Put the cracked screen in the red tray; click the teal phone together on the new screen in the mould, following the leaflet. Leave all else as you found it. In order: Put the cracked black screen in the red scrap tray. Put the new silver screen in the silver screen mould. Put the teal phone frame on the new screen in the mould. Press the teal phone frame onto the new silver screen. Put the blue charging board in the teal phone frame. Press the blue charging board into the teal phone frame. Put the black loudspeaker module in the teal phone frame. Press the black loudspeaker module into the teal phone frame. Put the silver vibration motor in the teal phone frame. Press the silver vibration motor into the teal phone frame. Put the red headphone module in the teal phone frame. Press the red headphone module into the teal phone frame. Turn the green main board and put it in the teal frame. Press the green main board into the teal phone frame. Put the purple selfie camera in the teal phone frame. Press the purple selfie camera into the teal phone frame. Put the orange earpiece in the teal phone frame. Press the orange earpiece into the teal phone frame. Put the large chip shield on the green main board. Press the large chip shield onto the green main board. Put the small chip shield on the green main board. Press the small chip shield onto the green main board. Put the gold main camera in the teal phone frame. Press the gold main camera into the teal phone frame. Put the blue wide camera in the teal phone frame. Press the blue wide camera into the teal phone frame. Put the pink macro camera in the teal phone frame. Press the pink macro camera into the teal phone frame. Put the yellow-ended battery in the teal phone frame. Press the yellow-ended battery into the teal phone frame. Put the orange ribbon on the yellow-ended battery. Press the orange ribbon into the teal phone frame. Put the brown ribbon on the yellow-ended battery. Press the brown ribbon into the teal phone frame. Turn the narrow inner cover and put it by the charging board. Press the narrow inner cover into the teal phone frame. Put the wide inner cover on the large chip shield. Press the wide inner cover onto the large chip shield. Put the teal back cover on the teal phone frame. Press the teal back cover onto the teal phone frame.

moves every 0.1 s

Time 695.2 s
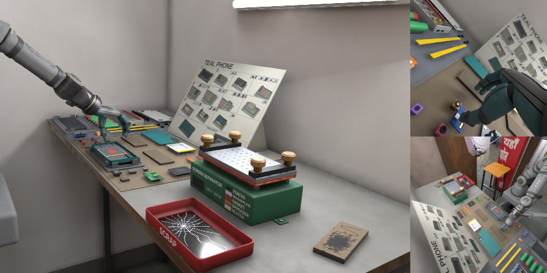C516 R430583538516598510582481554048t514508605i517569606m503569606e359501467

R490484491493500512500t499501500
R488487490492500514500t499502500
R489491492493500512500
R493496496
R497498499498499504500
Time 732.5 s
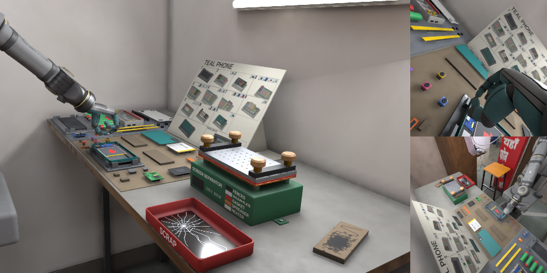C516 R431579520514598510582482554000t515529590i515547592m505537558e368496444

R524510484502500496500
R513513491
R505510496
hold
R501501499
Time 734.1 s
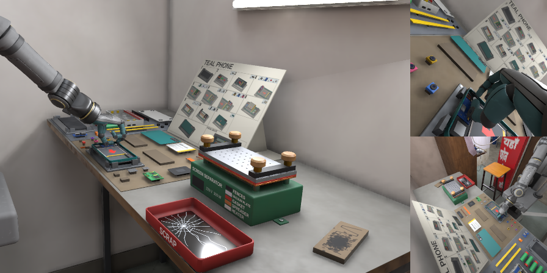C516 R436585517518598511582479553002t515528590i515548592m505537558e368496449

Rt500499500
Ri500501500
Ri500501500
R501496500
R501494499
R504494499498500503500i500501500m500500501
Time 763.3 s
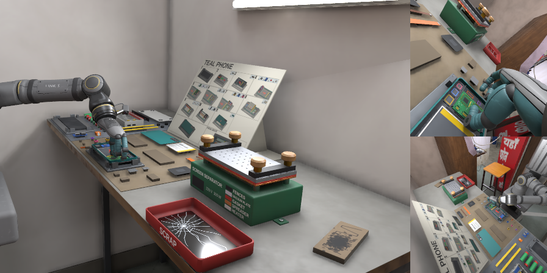C516 R446586484509599488554486417020t513517589i514563591m506536562e348551505

R501509499
R502503498t500495503
R502497497t500495504
R499493496t500495504
R496491496t500496503
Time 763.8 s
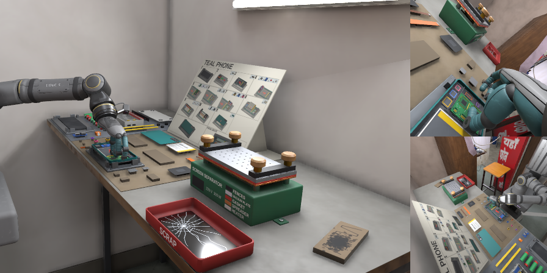C516 R446585483508599488553485417024t513514592i514563591m506536562e348551505

R496493497
Rt500502498
hold
Rt500503498
hold
R500499500500499500500t500502499i500498500
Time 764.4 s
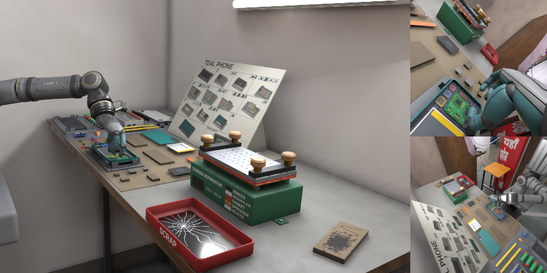C516 R445583483509599487553484417023t513515591i514563591m506536562e347551504

R498494504500497501500t501508500i501492501
R495489510500493501500t501511500i501489501
R491489518500487502500i500495500
R488493524501482503500i501497500
R485497528501479504500t500496500i501498499m500500499
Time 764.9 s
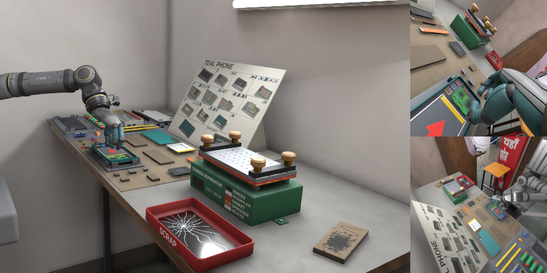C516 R441580489508599489566486426007t514526591i515555592m506536562e342548503

R485499530501477504500i500497500m499500500e475492489
R484500531500477504500t501500500i500498500e475492488
R485500531500477504500e477490487
R485500531501477504500t500504500e479487486
R485500531501477504500t500501499i500498499
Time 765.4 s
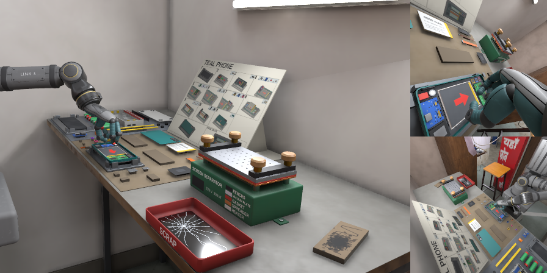C516 R434580502506599491588491453007t515525591i515552592m505536562e332543497

R485500530501477503500t500501499m500500498
R485500530501477503500t500500499i500499500m501500500
R484500530502477503500t500501500i500499500m500500499
R484499530502477503500t500501500m500500499
R485499530502477503500i500501500m500500501
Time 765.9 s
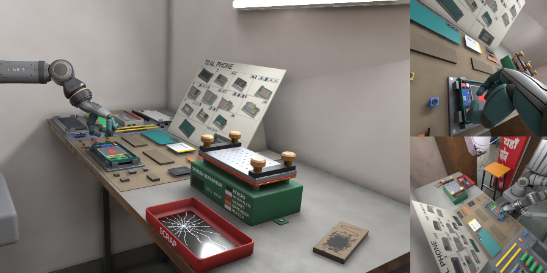C516 R426579515504600494599495485005t515526590i515551591m505536560e326537490

R485499530501477502500t500501500
R485500531501476502500
R485500531502476502500e497483487
R485500530502477503500
R485499530502477502500
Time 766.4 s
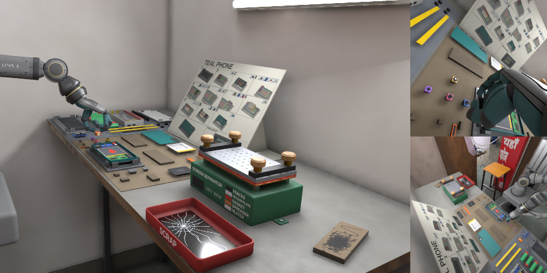C516 R419579528502600497598498520005t515526590i515552592m505536562e324530485

R485499530502477502500
R485500530502477502500
R486504529502478502500
R487509527502480502500
R491514519502485501500
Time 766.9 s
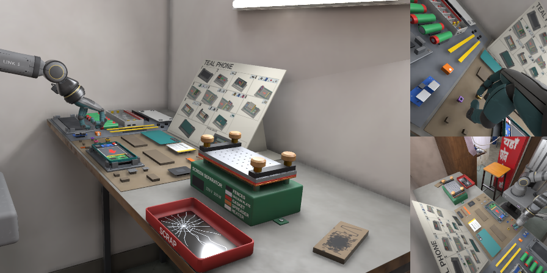C516 R412581541500600499587500550005t515526590i515552592m505536562e328521480

R495516511501491501500
R498513504501496500500
R500507501
hold
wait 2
R501503499
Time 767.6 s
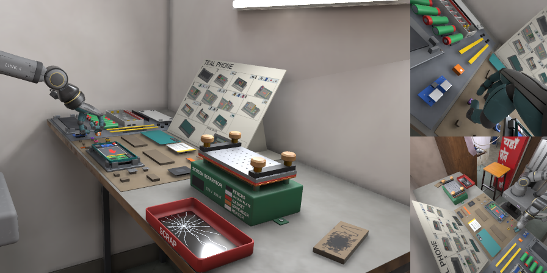C516 R411585543500600501584500554005t515526590i515552592m505536562e330519480

R502507499
R502509499
R502509499
R501506499
hold
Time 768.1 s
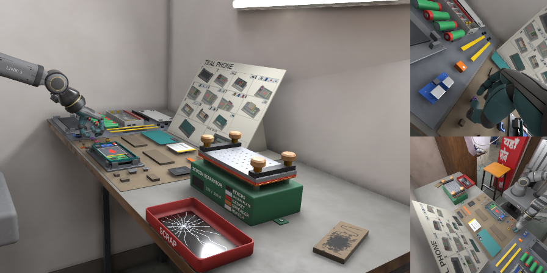C516 R411588542500600501584500554005t515526590i515552592m505536562e330519481

hold
Rt500502500i500497500
Rt500504500i501495500
Rt500504500
Rt500503500i501495500
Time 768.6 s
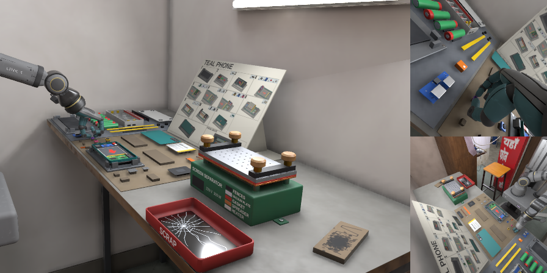C516 R411589542500600501584500554000t515530590i516548592m505536562e330519481

Rt500503500i500495500
Rt500499499i500499499
Rt500500499i500499498m500500499
Rm500500498
Rt500503499i500498499
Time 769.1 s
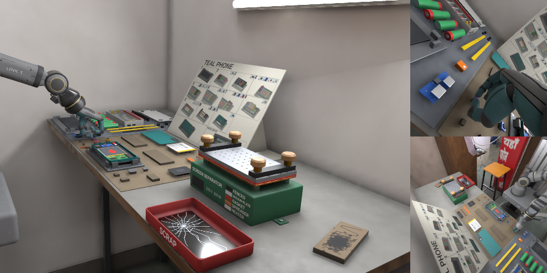C516 R411589542500600501584500554000t515529590i516547591m505536561e330519481

Ri500498500m500500498
Rm500500498
hold
R501498499
R501492499
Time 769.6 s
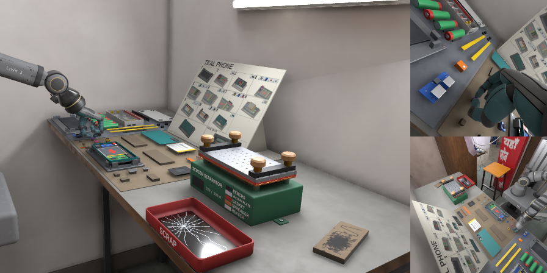C516 R411589542500600501584500554000t514529590i515547592m505536559e330519481

R501483498
R503477495e497498495
R507474489
R514479474499500501500
R521486459
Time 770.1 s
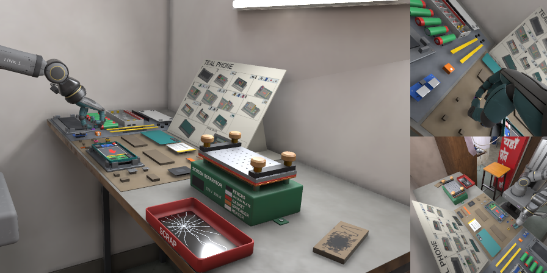C516 R414579537500600500584500554000t514529590i515547592m505536559e330517478

R528493447499500502500
R531498441499501502500
R532500438498501502500e522477481
R532500437498501502500e523479481
R532500437e525480481
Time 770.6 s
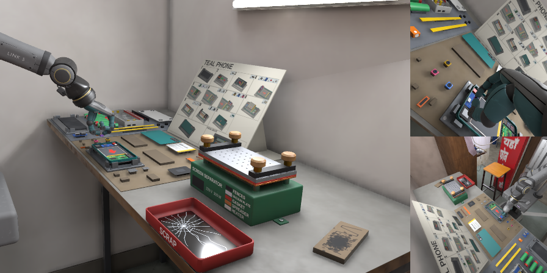C516 R427578513497600499584503554000t514529590i515547592m505536559e339506469

R532500438499501502500
R532501438
R531501439498501502500
R528503445
R524505455
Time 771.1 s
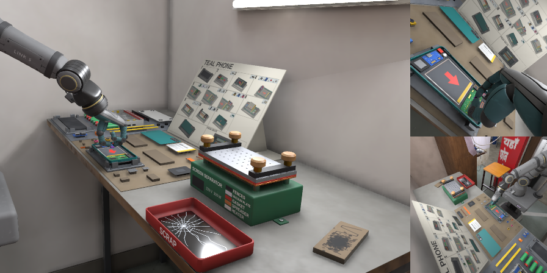C516 R441579488495600497585506553000t514529590i515547592m505536559e352499461

R516510470499500501500
R509513483
R504511493
hold
hold
